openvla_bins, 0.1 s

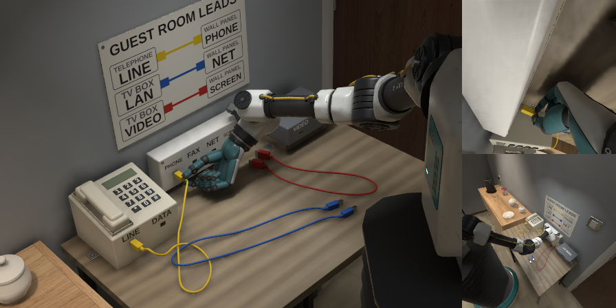R -98 56 1702, -89 32 -32, 11 83 54, 0, tips 15 38 124, 16 57 125, 6 44 73, -10 40 65, -21 39 59. Base. Camera 1070, -7 -82 -57

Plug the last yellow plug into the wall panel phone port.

128 127 128 128 128 128 1 128 128 128 128 128 128 128 128 127 128 128 127 128 128 128 128 128 128
